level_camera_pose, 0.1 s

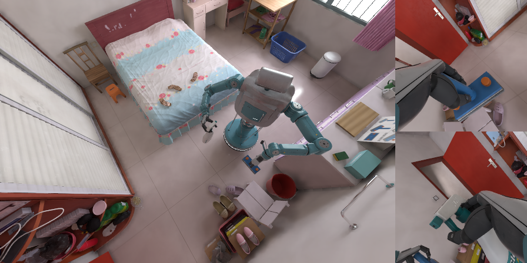R 73 1046 482, 69 0 -73, -72 -9 -69, 41, tips 15 11 124, 20 71 125, 4 64 126. L 380 1154 234, 0 100 0, 80 0 61, 21, tips 14 -26 124, 20 -62 125, 3 -62 125. Base. Camera 2123, -4 91 40, 100 4 0
R518762370569500427428491431041t500500500i500500500m500500500 L595789309500600500580500561021t500500500i500500500m500500500 B500500500

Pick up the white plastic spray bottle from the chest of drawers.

R518761371569501427428491431026t502508500i501494499 L595788309500600500580500561006t503467487i500518493m501513494 B562480467
